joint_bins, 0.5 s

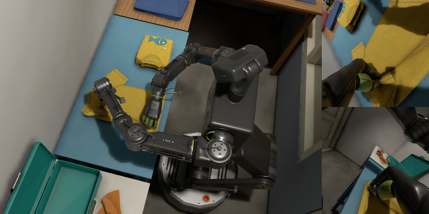R joints 35 35 -57 121 74 -52 -27, 318 39 806, 0 37 -93, 2 93 37, 0, tips 15 40 124, 23 52 126, 3 49 125, -13 50 122, -28 52 110. L joints 85 4 -95 53 96 -66 -62, 581 -21 810, 28 30 -91, 22 90 37, 0, tips 14 -41 125, 22 -52 126, 4 -52 125, -13 -50 122, -28 -52 110. Torso joints 338. Base. Camera 238 673 2234, 4 -46 -89, -97 -22 7

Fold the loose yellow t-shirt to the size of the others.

128 128 128 128 128 128 128 85 127 106 133 128 147 130 128 143 129 128 139 128 129 138 127 128 128 128 128 128 128 128 86 127 152 133 128 111 130 128 115 129 129 116 128 129 117 127 128 128 128 128
